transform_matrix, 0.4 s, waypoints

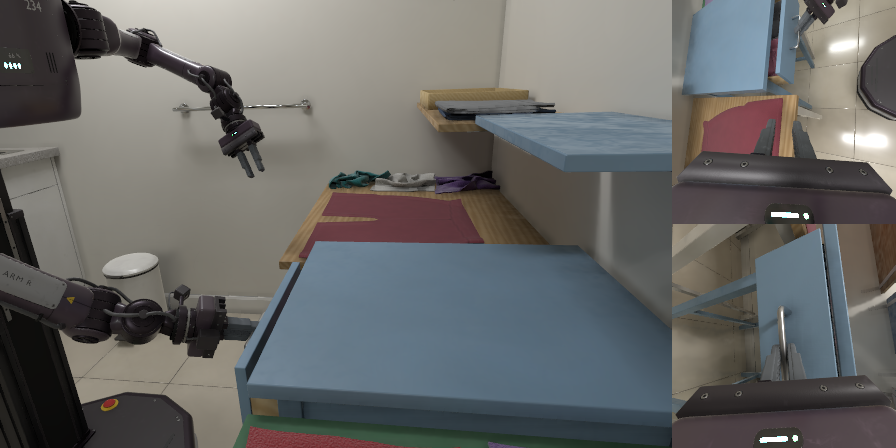R 510 -36 54, 83 45 -34, 38 0 93, 10. L 412 325 298, 45 -42 -79, -87 0 -50, 24. Base. Camera 775 -691 510, -14 93 -33, 99 14 -4
right matrix: -0.415 0.379 0.827 0.510 0.894 0.003 0.447 -0.036 0.167 0.926 -0.340 0.054; gripper: 0.010
left matrix: -0.204 -0.867 0.454 0.412 -0.909 -0.004 -0.417 0.325 0.363 -0.498 -0.788 0.298; gripper: 0.024
base: 0.000 0.000 0.000

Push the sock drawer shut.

right matrix: -0.410 0.381 0.829 0.549 0.897 0.004 0.442 -0.035 0.165 0.925 -0.343 0.053; gripper: 0.007
left matrix: -0.205 -0.867 0.454 0.412 -0.909 -0.003 -0.416 0.325 0.362 -0.498 -0.788 0.298
